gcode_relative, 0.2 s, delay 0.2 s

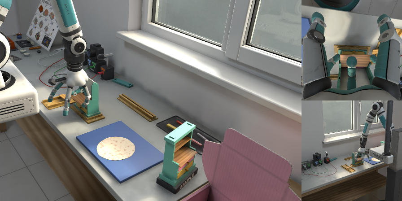R 380 153 861, -1 10 -99, 71 70 6, 109, tips 0 -100 142, 92 -30 144, 40 52 147, 13 -17 94, -42 -11 147. Base. Camera -51 -873 1461, 56 68 -47, 80 -60 7

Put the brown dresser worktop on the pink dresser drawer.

G91 G1 X3.4 Y-0.4 Z0.3 A0.0 B0.0 C0.0 S94.6
